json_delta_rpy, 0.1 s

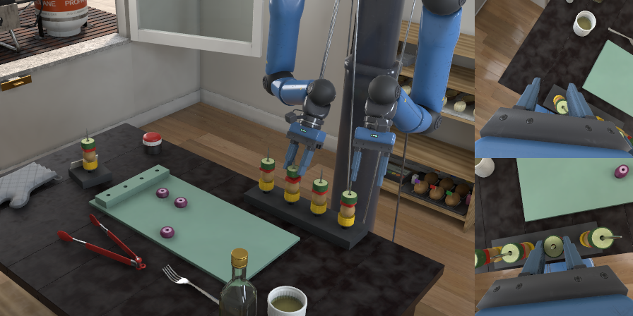R 353 -45 143, 46 -8 -88, -18 -98 0, 37. L 429 182 219, 46 8 -88, 17 -99 0, 53. Base. Camera 1734 533 993, -77 -42 -48, -49 87 2

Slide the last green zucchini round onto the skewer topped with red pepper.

{"right": {"position": {"x": 0.2, "y": -0.1, "z": -2.8}, "rotation": {"roll": -0.2, "pitch": 0.0, "yaw": -0.1}, "grip": 0.56}}
